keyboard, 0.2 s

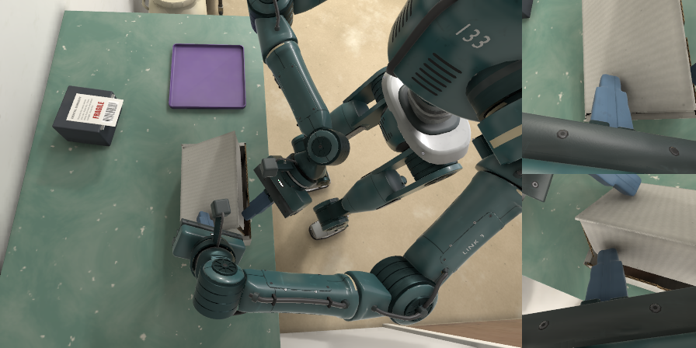R 26 613 155, -62 68 -40, -53 1 85, 0. L -65 605 139, -21 75 63, 90 39 -16, 0. Base. Camera 744, 8 93 36, 100 -8 0

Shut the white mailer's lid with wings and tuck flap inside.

R> d5 f9 w2 L> d2 f5 w1
